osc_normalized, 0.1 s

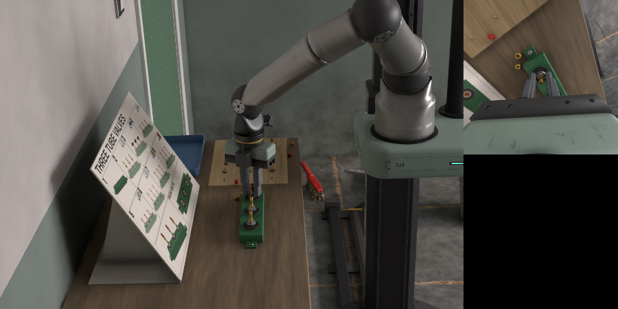R 211 -377 47, 0 0 -100, 42 91 0, 19. Base. Camera 1824 -294 893, -90 -7 -42, -5 100 -6

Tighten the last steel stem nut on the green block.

[0.004, -0.001, -0.005, -0.003, -0.009, 0.349, 0.65, 0.000, 0.000, 0.000]
